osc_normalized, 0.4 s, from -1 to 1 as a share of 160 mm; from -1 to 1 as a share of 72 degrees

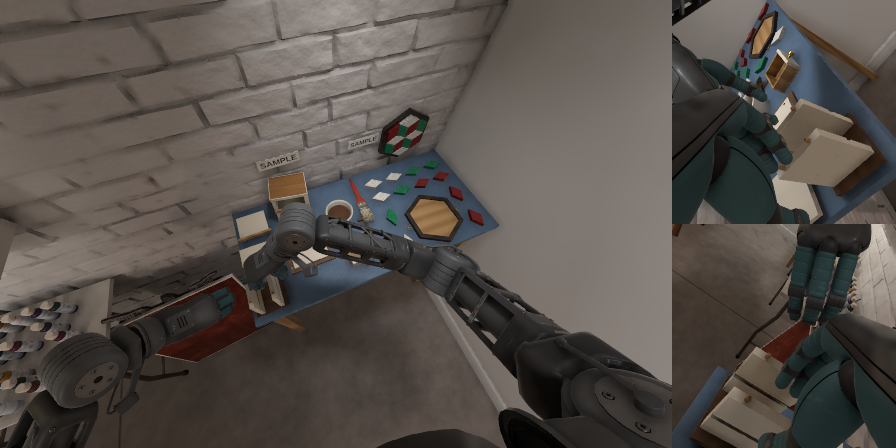R 421 74 162, 0 0 -100, 2 100 0, 42, tips 15 18 124, 21 75 125, 4 75 125, -12 76 122. L 399 210 180, 41 1 -91, -4 100 -1, 42, tips 15 -18 124, 21 -75 125, 4 -76 125, -12 -76 122. Camera 220 -24 736, 44 -18 -88, -38 -93 0

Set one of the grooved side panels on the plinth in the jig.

[0.002, 0.037, -0.014, -0.001, 0.000, 0.007, 0.13, 0.000, 0.000, 0.000, 0.000, 0.000, 0.000, 0.000, 0.000, 0.000, 0.000, 0.000, 0.000, -0.025, 0.047, -0.014, 0.010, -0.020, -0.032, 0.12, 0.000, 0.000, 0.000, 0.000, 0.000, 0.000, 0.000, 0.000, 0.000, 0.000, 0.000, 0.000]
